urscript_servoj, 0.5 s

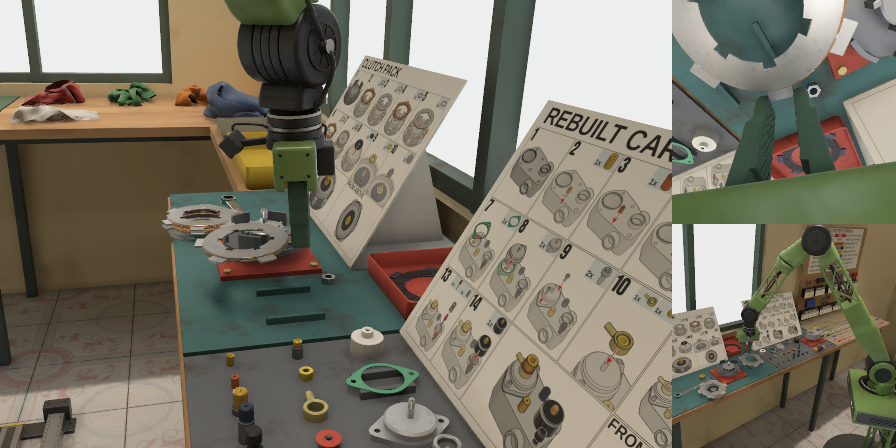R joints 2 33 118 -3 25 54, 752 -33 874, 7 -3 -100, 80 60 4, 19. Torso joints 558. Base. Camera 185 -480 1154, 77 54 -33, 58 -81 4
servoj([0.0386, 0.5680, 2.0670, -0.0606, 0.4315, 0.9376])
rq_move(207)
set_torso([0.558])
set_base([0.000, 0.000, 0.0000])

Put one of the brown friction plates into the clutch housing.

servoj([-0.0025, 0.6071, 1.8998, -0.0068, 0.6126, 1.1331])
rq_move(255)
